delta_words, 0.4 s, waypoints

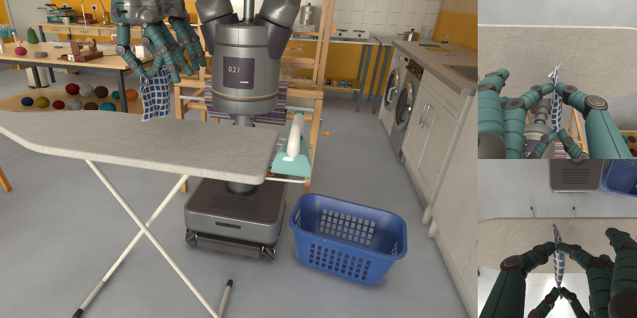R -256 229 1215, 0 100 -1, 97 0 -23, 0, tips 0 -18 230, 37 124 232, 0 10 230, -37 124 232. L -296 229 1039, 1 100 0, -98 1 22, 0, tips 0 9 231, 37 -124 232, 0 -19 233, -37 -140 226. Camera 1340, 1 46 89, 100 -3 0

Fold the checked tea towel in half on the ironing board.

R left 11 down 2 away 15 tipaway 1t500520491i500500500m500474488r500500500 L left 10 down 1 away 14 tipaway 0t500477488i500500501m500535483r500497498
